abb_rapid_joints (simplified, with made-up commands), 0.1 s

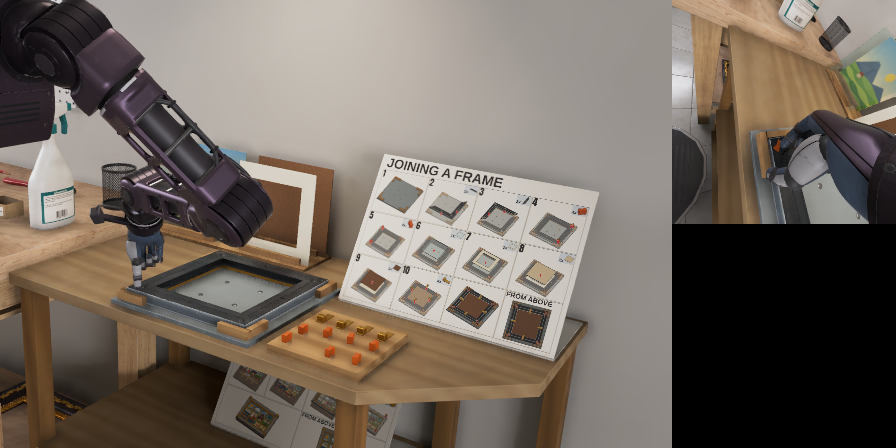R joints 29 40 -77 121 21 -66 36, 316 -38 41, -13 -12 -99, 71 68 -17, 18, tips 13 18 104, 13 62 105, 5 36 62, -8 33 55, -18 33 50. Torso joints 831. Base. Camera -679 -1005 585, 83 47 -29, 51 -86 6
MoveAbsJ [28.7,40.1,-76.7,121.1,21.3,-65.8,35.8], v10, fine, tool0;
g_MoveTo 18.5;
Set_thumb [12.5,18.1,104.5];
Set_index [12.8,62.1,105.5];
Set_middle [5.0,36.3,62.5];
Set_ring [-7.9,33.3,55.4];
Set_little [-17.9,32.7,50.1];
Set_torso [831.3];
Set_base [0.0,0.0,0.0];

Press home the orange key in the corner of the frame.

MoveAbsJ [29.1,40.0,-76.6,121.5,21.9,-66.5,35.8], v30, fine, tool0;
g_MoveTo 18.9;
Set_thumb [12.7,18.1,104.5];
Set_index [12.8,61.1,105.5];
Set_middle [5.0,36.4,62.6];
Set_little [-17.7,32.7,50.3];
Set_base [0.0,0.1,0.0];
